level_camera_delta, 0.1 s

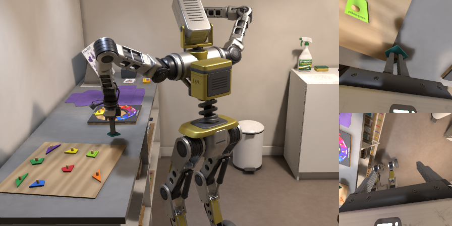R 128 439 2254, 0 100 0, 83 0 56, 110. L -293 718 1711, 0 100 0, -2 0 100, 11. Base. Camera 794, -1 35 94, 100 3 0

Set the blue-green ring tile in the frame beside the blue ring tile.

L495500532500529500489 B500500500
